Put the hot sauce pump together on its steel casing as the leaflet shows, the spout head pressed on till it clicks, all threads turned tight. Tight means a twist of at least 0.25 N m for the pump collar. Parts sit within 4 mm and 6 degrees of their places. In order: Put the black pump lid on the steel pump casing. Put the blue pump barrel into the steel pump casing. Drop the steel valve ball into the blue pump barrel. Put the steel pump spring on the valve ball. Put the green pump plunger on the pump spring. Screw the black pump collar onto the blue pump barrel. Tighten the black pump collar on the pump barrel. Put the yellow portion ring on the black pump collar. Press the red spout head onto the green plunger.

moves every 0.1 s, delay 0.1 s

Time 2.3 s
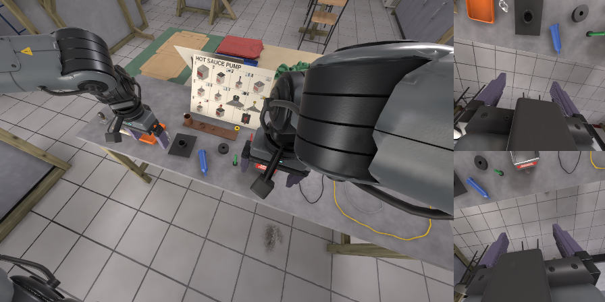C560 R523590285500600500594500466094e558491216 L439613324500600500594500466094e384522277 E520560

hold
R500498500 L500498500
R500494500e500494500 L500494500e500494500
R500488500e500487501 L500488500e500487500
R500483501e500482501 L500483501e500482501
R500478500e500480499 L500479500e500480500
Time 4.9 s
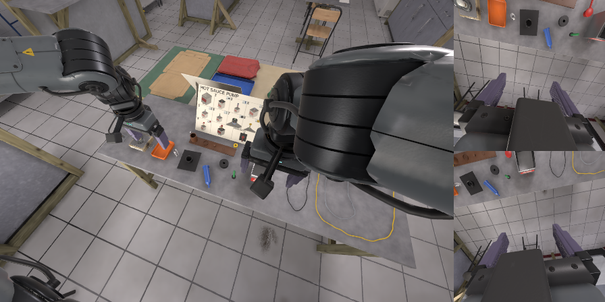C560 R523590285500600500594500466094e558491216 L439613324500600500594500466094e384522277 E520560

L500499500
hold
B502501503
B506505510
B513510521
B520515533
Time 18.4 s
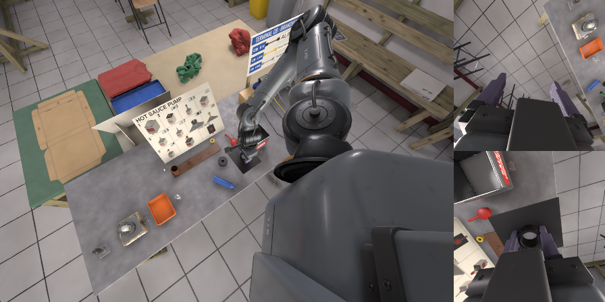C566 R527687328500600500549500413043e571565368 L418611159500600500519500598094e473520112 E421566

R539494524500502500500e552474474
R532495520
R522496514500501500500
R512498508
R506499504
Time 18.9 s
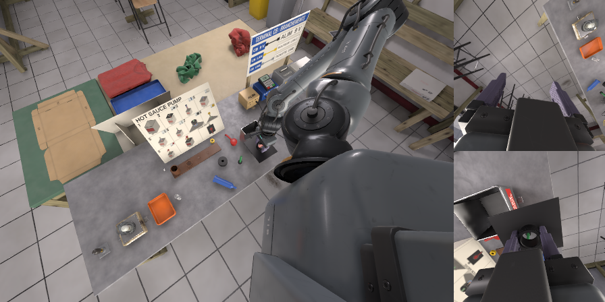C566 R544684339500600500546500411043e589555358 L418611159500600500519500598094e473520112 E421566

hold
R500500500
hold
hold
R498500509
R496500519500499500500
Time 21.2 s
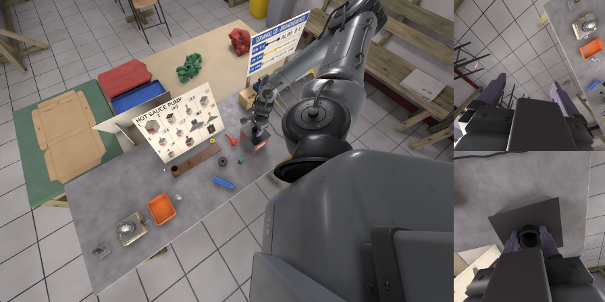C566 R540693365500600500550500413048e581560363 L418611159500600500519500598094e473520112 E421566

hold
hold
R500498499
R500491499
R498484498499501499500
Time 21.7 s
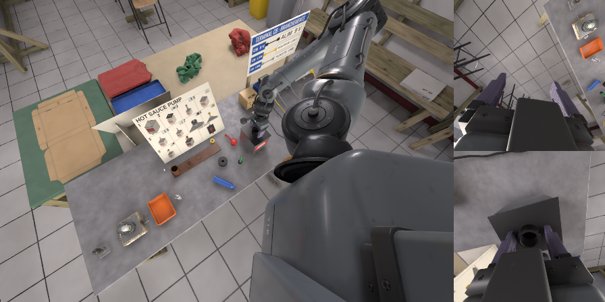C566 R540691364500600500550500413061e582559363 L418611159500600500519500598094e473520112 E421566

R488481490498505497500
R477483481498509495500
R470493474498512492500e473516515
R467504470497514490497e455526521
R464509468498515490500
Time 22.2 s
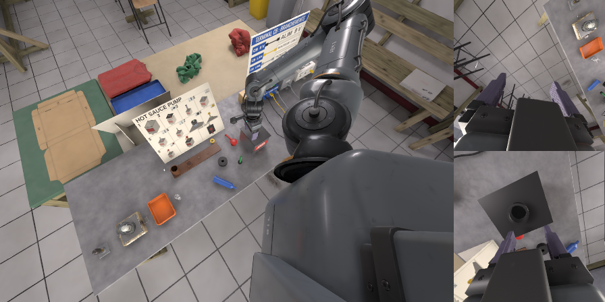C566 R527686354511599495532492406061e571564368 L418611159500600500519500598094e473520112 E421566

R464510468499515490500
R464511469499515490500
R465514469499515489500
R465516469500515489500
R465517469500515489500
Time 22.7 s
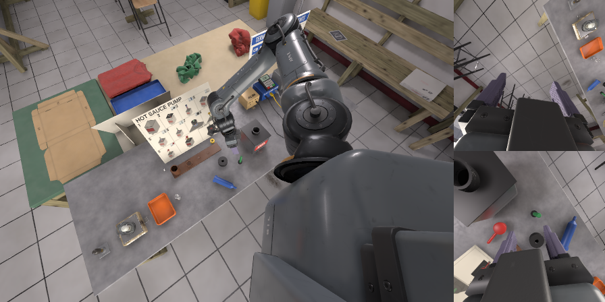C566 R508693336528595488502487401058e536579373 L418611159500600500519500598094e473520112 E421566

R465519469501514489500e436524485
R465520468502514489500
R464520469502514489500
R466521469502513488500
R467521471502512489500
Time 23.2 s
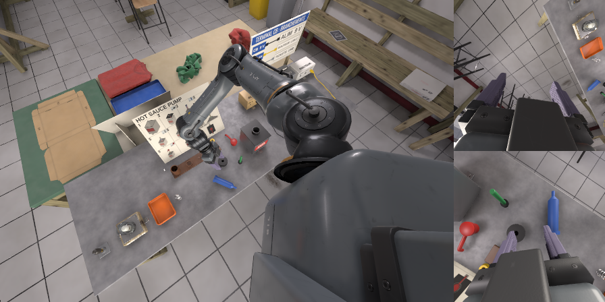C566 R488704319545587480473492404058e503594360 L418611159500600500519500598094e473520112 E421566

R470519473503511490500
R478514481503508493500
R485510487501505496500e479507479
R493505495501502498500e486500488
Re493497496
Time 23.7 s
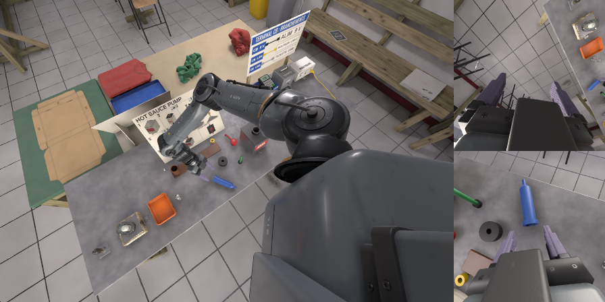C566 R477711309552582477460500409058e488601345 L418611159500600500519500598094e473520112 E421566

R500500500500500500500
hold
R500500500
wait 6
R504506499
R508512497
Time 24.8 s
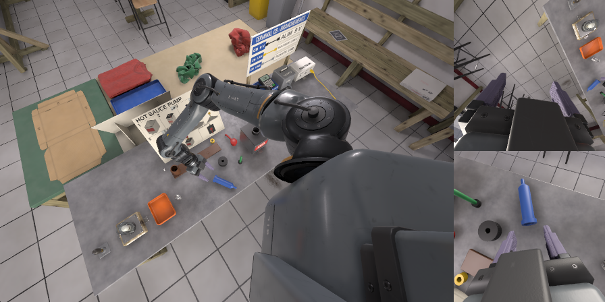C566 R477711309552582477460500409058e488601345 L418611159500600500519500598094e473520112 E421566

R511517495
R511519495
R511517495
R508513496
R504507498
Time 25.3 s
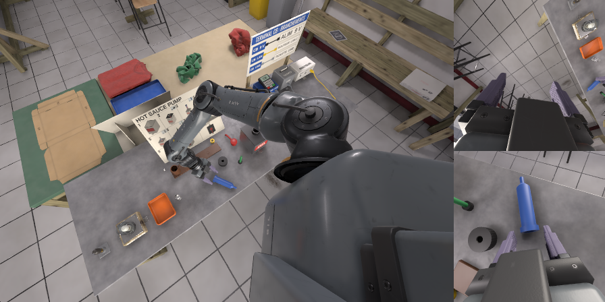C566 R483720306553582477460500409058e489607343 L418611159500600500519500598094e473520112 E421566

hold
hold
hold
R500501500500500500460
R500501500500500500460
R500500500500500500460
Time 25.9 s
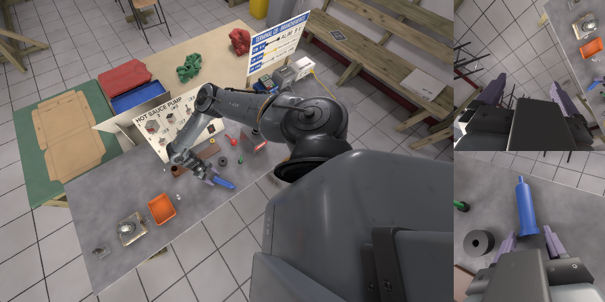C566 R484722306552582477460500409058e489607342 L418611159500600500519500598094e473520112 E421566

hold
hold
R500500500500500500460
R500500500500500500490
R500500500500500500490
R500495500500500500490
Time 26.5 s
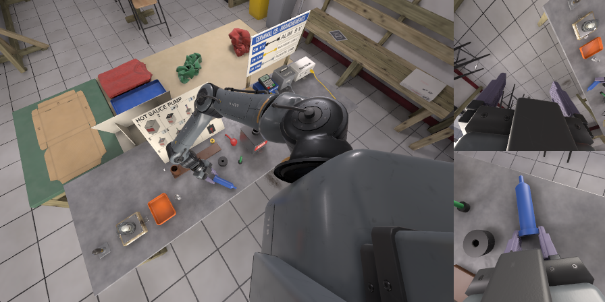C566 R484722306552582477460500409038e489607342 L418611159500600500519500598094e473520112 E421566

R501487501500500501500
R505478506499498504500
R512470513496497509500
R517465518495496513500
R520463521495495515500
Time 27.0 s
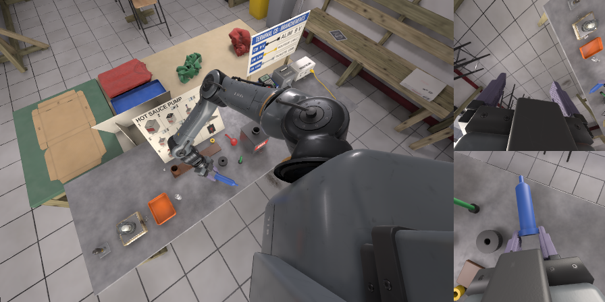C566 R487710310544586476463493407038e502596358 L418611159500600500519500598094e473520112 E421566

R519463520495494517500
R520463520495494517500
R521464520496494516500
R520464520497494516500
R519465520497494517500
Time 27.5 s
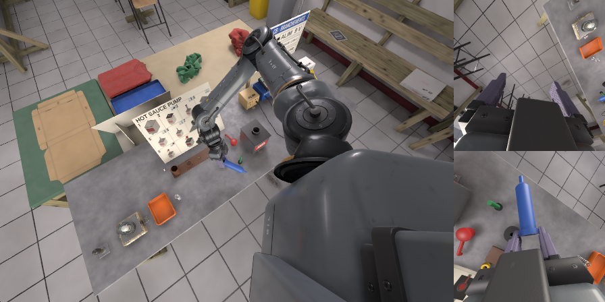C566 R498690322518595473479477405038e539577373 L418611159500600500519500598094e473520112 E421566

R519468521497494517500
R520470521498494516500
R520471521498493516500e572477480
R520473521499493517500
R519476521499494517500
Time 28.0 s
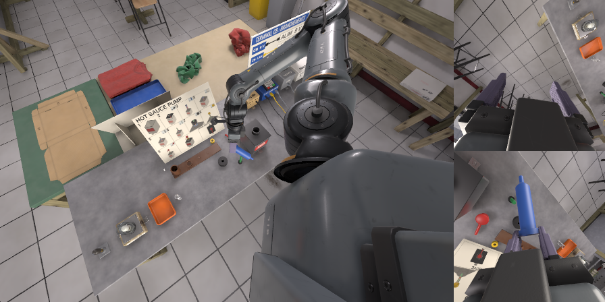C566 R509672333490595470501470405038e580562364 L418611159500600500519500598094e473520112 E421566

R519477521499494517500
R520478521500494518500
R520481521501494518500
R520483521501494517500e532490466
R519484522502495517500
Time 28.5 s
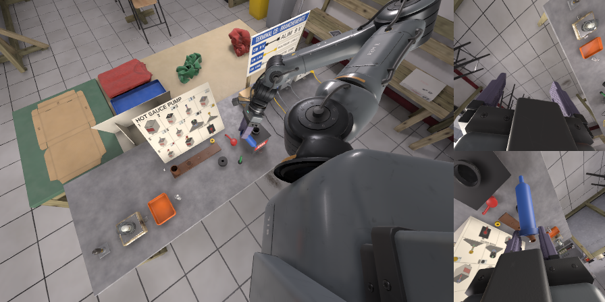C566 R520660345463587468521474406038e604553344 L418611159500600500519500598094e473520112 E421566

R520485522502495517500
R520486521502495517500e513491480
R520486521503495518500e505486487
R521487521503496518500e499483494
R520488522503496517500e497487499
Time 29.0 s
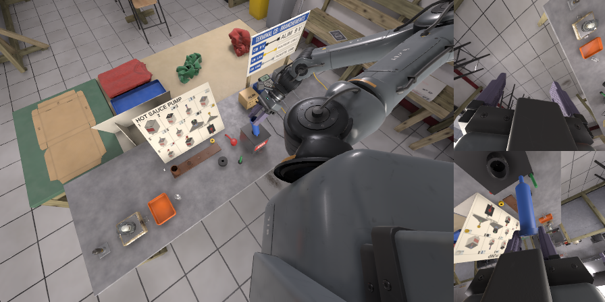C566 R531652357439572467537489408038e610546335 L418611159500600500519500598094e473520112 E421566

R516494518503497514500e495493504
R510506510502498509500e494501509
R504511504e494503510
R500507502e495500507
Re496497504
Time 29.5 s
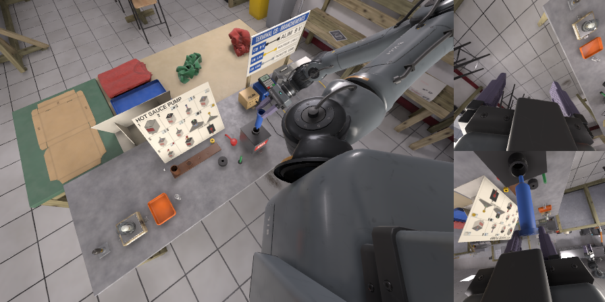C566 R537652364428561466542499409038e607545339 L418611159500600500519500598094e473520112 E421566

Re496495503
hold
R500500500500500501500
R500500500
hold
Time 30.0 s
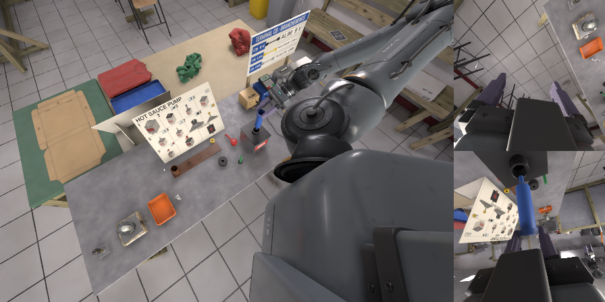C566 R537652364428561467542500409038e606544339 L418611159500600500519500598094e473520112 E421566

hold
R500505499501500500500
R501511499
R501515500501500501500
R500519500
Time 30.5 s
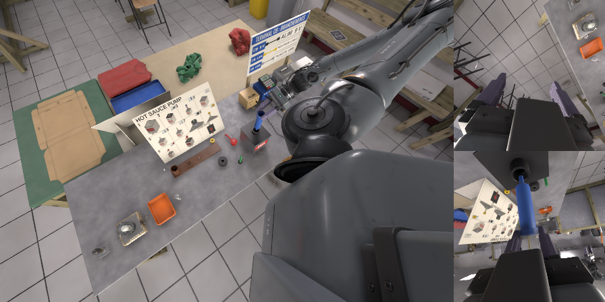C566 R538656364427560467542501409038e605547341 L418611159500600500519500598094e473520112 E421566

R500524500
R500529500
R500531500
R500531500
R501531500
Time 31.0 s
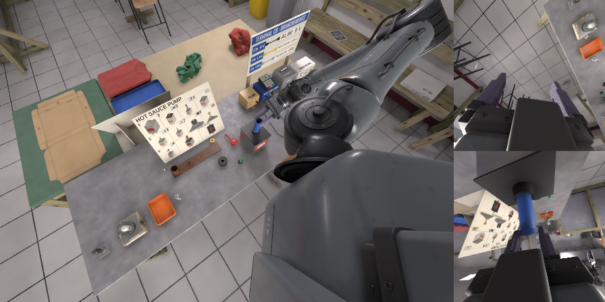C566 R538672363427560467542501409038e603559347 L418611159500600500519500598094e473520112 E421566

R500530501e497525506
R500526501e505528496 Le500498500
R500520500e511531488
R501511499e509518488
hold
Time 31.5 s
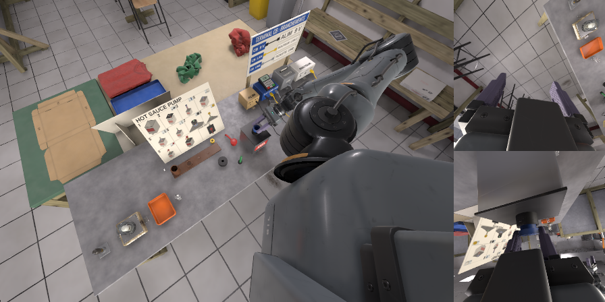C566 R538685364427560468542502409038e605574345 L418611159500600500519500598094e473520113 E421566

hold
R500500500
R500500500500500500519
hold
R500500500
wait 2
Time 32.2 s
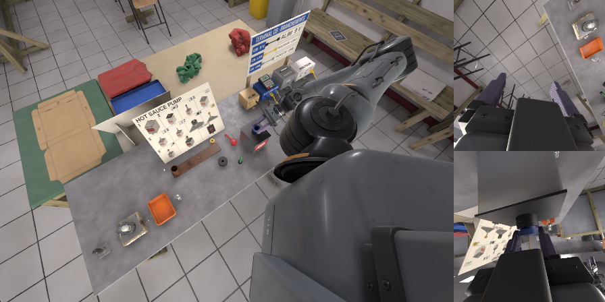C566 R538685364427561468542502409039e605574345 L418611159500600500519500598094e473520113 E421566

hold
R501499501
R505495503499500500500
R507491504499500499500
R493494498501500496500
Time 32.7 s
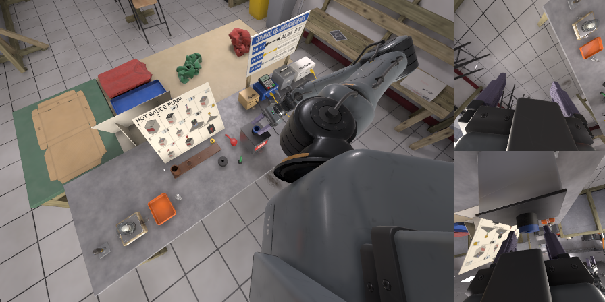C566 R539683364428561467542501409057e605572345 L418611159500600500519500598094e473520113 E421566

R473499491503500493496
R460505487503500491500
R456508485504500491494e489507512
R454509484504500492500
R455510483504500492500
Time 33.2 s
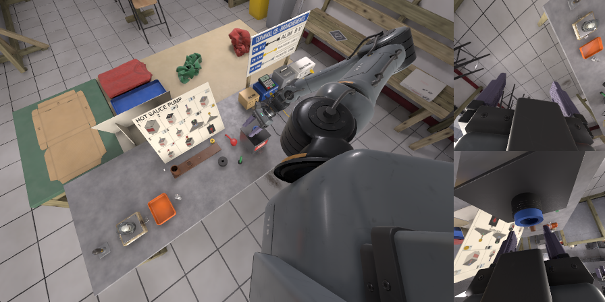C566 R521685359437572471542500409051e600572350 L418611159500600500519500598094e473520113 E421566

R455510484504500491500e474512521
R454510484504500491496e469511523
R454509485504500492500e453502531
R455509485504500492500e436493536
R455509485504500492500e427490533
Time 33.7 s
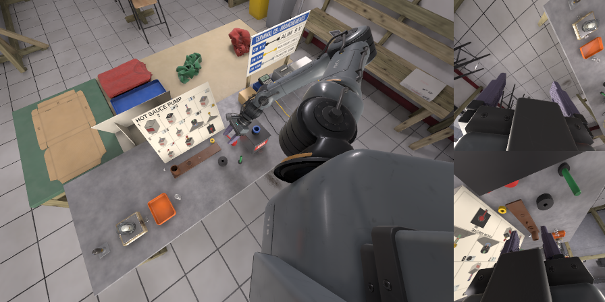C566 R496690350449583477542500409047e576574366 L418611159500600500519500598094e473520113 E421566

R454509483504500492497e426495525
R454510483504500492500e430502515
R454510484504500491500e435508506
R455509485504500491500e442512501
R456510482504500492496
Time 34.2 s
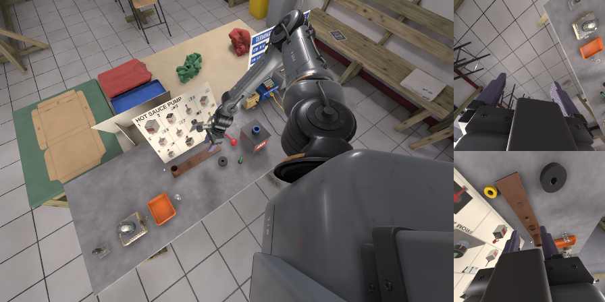C566 R470696341464592483542500409044e538576373 L418611159500600500519500598094e473520113 E421566

R454509483504500492500
R454508485504500492500
R455508485504500492500
R455509484504500491496
R454508484505500491500
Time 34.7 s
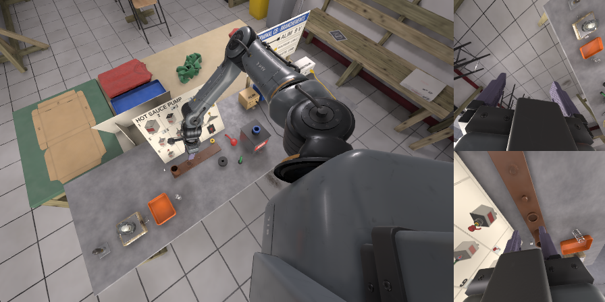C566 R445701332479597489542499409036e505583364 L418611159500600500519500598094e473520113 E421566

R454508485505500492500
R455509485504500492500
R456509484504500492496
R458510485504500492500
R464512487504500493500
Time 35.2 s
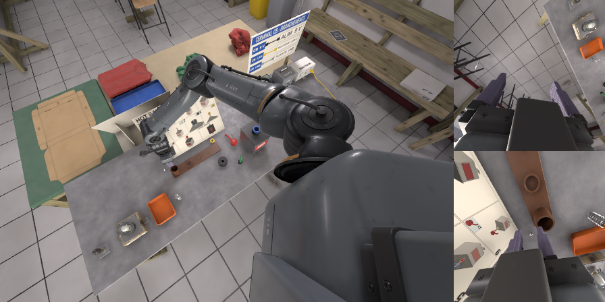C566 R419706323495600497542500409032e476591338 L418611159500600500519500598094e473520113 E421566

R477514492
R490514497501500499500
R498510502
R499504501
hold
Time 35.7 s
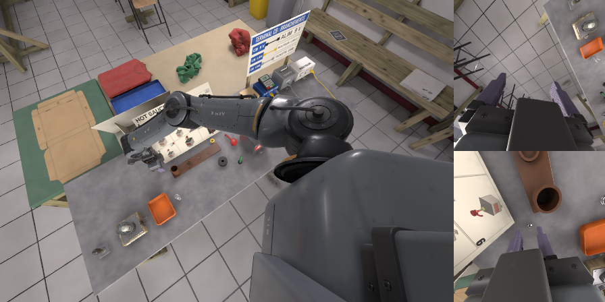C566 R411712320500600500542500409032e470597324 L418611159500600500519500598094e473520113 E421566

hold
hold
R500506500
R500513500
R501518500
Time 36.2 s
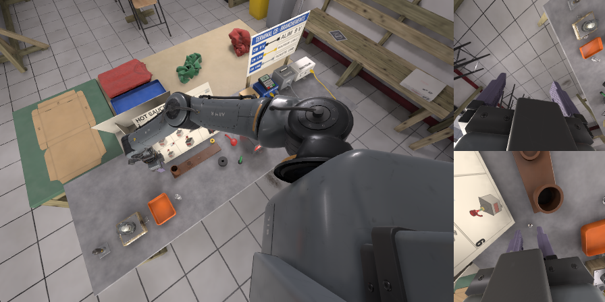C566 R411714320500600500542500409032e470599322 L418611159500600500519500598094e473520112 E421566

R500520500
R500519500
R500515499
R500508500
hold
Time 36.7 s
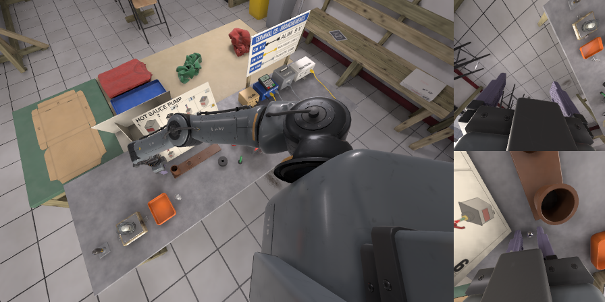C566 R411723320500600500542500409032e470607312 L418611159500600500519500598094e473520113 E421566

hold
hold
R500499500500500500468
hold
hold
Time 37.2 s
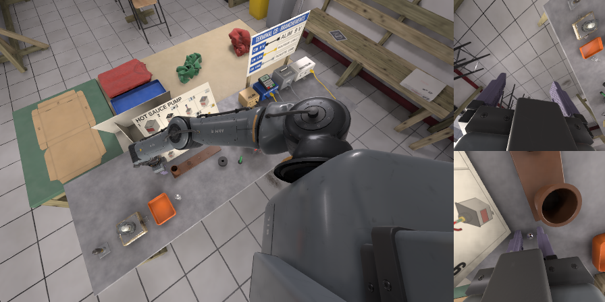C566 R411723320500600500542500409032e470607313 L418611159500600500519500598094e473520113 E421566

hold
hold
hold
R500499500
R500493500
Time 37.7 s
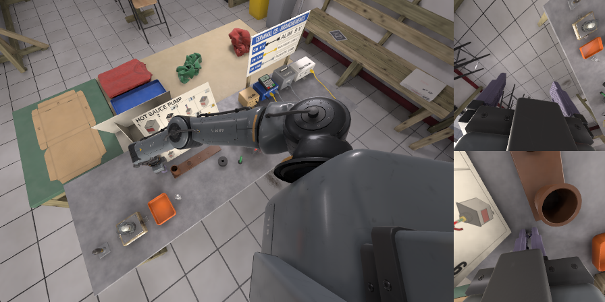C566 R411723320500600500542500409012e470607313 L418611159500600500519500598094e473520113 E421566

R500485501
R504475503
R509468504
R519467508
R530471510e519470547
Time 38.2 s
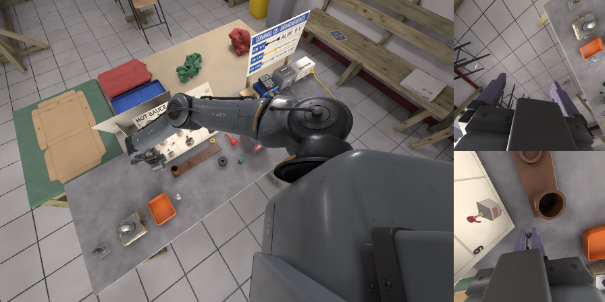C566 R414711322499600500542501409012e474593332 L418611159500600500519500598094e473520112 E421566

R539478514e525474545
R544483516
R546486516
R545486516
R545485516
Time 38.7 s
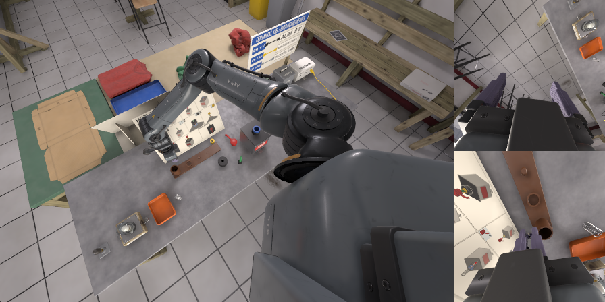C566 R437700330499600500542500409012e491582355 L418611159500600500519500598094e473520112 E421566

R546486517
R546487517
R546488517
R545489517
R545490517
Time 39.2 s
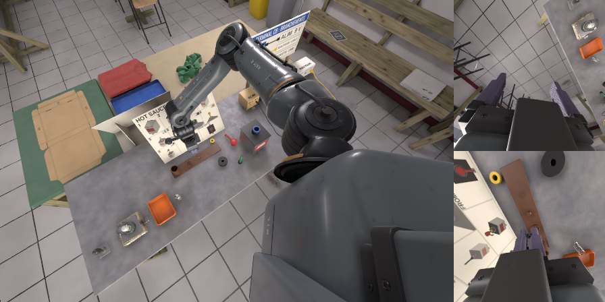C566 R462693339499600500542500409012e515576369 L418611159500600500519500598094e473520112 E421566

R546491517
R547492517
R547492518
R547492518
R546493518
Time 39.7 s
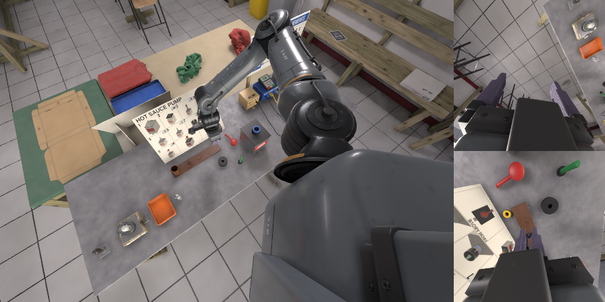C566 R488687349500600500542500409012e545572373 L418611159500600500519500598094e473520112 E421566

R546494517
R547494517
R547494518
R546494518e552493482
R546495517
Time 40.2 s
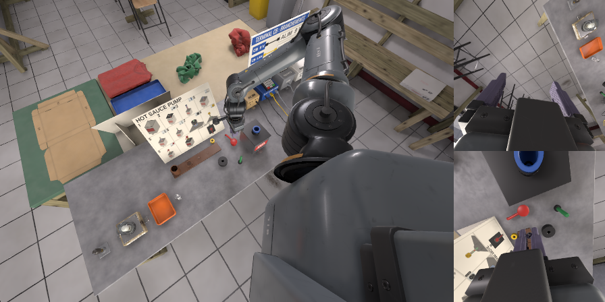C566 R514684359500600500542500409012e575568366 L418611159500600500519500598094e473520112 E421566

R544496515
R540496515
R530497512e523493485
R519498507e516498489
R509499503
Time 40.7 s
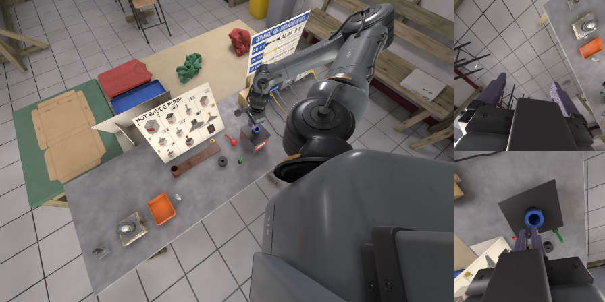C566 R535682366500600500542500409012e592564357 L418611159500600500519500598094e473520112 E421566

R503500502
hold
hold
hold
R505499497
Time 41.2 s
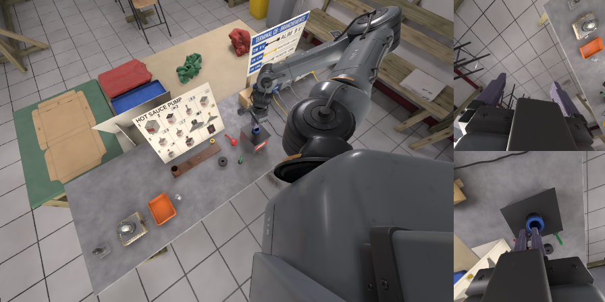C566 R537682367500600500542500409012e592564356 L418612159500600500519500598094e473520112 E421566

R509498495
R509503495
R505508497
R503509498
R501508500
